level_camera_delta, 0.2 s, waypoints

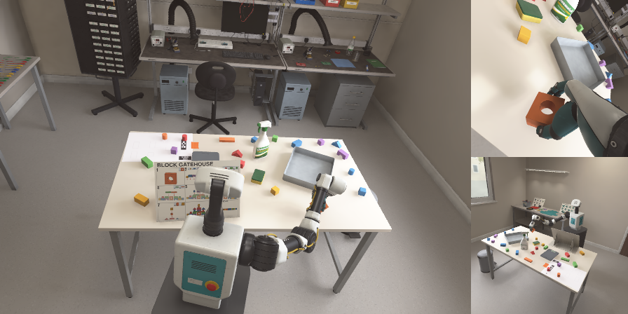R 561 1187 1099, 12 98 -14, -25 17 95, 66, tips 15 6 125, 24 88 125, 6 87 125, -10 42 56, -22 42 51. Base. Camera 1256, 6 63 77, 100 -10 0

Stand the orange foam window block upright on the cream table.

R502499502502479500486t501513500i500493500m500494500r500500500l500500500 B500500500
